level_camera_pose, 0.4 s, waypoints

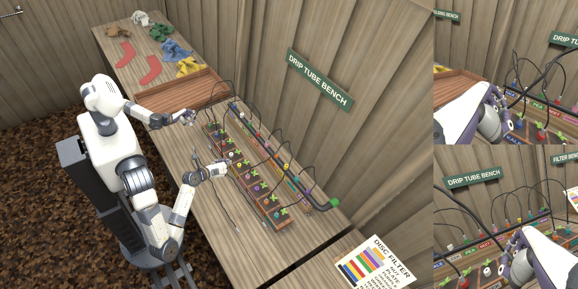R 26 1186 798, 27 52 81, 96 -24 -17, 1, tips 18 35 106, 18 57 108, 7 45 63, -10 43 56, -22 42 50. L -132 1183 1064, 84 52 -16, -32 24 -92, 1, tips 18 -35 106, 20 -57 108, 6 -45 62, -10 -43 56, -22 -42 50. Base. Camera 2204, -1 80 60, 100 1 0
R506796449527552581596476483001t500500500i500500500m500500500r500500500l500500500 L467796516584552484468524408001t500500500i500500500m500500500r500500500l500500500 B500500500

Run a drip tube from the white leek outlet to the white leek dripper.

R506796450527553581596476483000t500511495i503486491r500499500l501499500 L467796517584552484468524408001t501488493i501513491
